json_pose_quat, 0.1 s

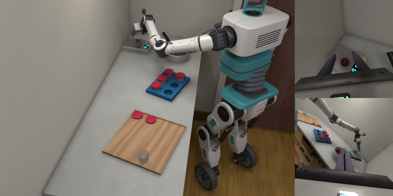R 395 -82 224, 23 94 -24, 91 -12 40, 3. L 745 315 114, 70 -11 -71, -16 -99 0, 67. Base. Camera -940 1253 1091, 66 -40 -63, -51 -86 1
{"right": {"position": [0.395, -0.082, 0.224], "rotation": [0.271, -0.504, -0.605, -0.554], "gripper": 0.003}, "left": {"position": [0.745, 0.315, 0.114], "rotation": [0.030, 0.921, -0.072, 0.381], "gripper": 0.067}, "base": [0.000, 0.000, 0.000]}

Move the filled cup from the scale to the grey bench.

{"right": {"gripper": 0.000}, "left": {"position": [0.744, 0.316, 0.089]}}
